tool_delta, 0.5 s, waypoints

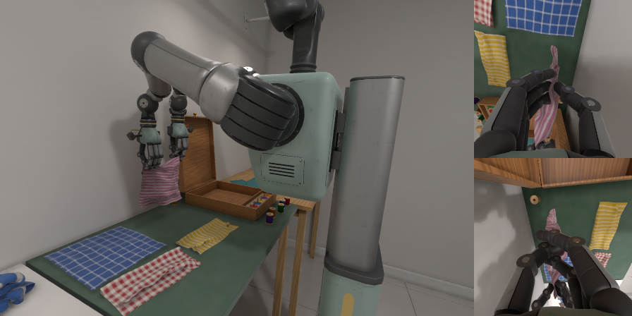R -258 172 1019, 0 100 0, 89 1 -45, 0, tips 0 6 141, 23 -16 138, 0 18 152, -23 -16 138. L -335 192 884, 1 100 0, -90 1 45, 1, tips 0 10 144, 23 -7 146, 0 -8 147, -23 -6 146. Base. Camera 437, 1 16 99, 100 -5 0

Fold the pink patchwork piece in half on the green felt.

R499500500500500500501t500519484i500500500m500464484r500500499 L500501501500500500499t500499500i500500500m500501500r500500500
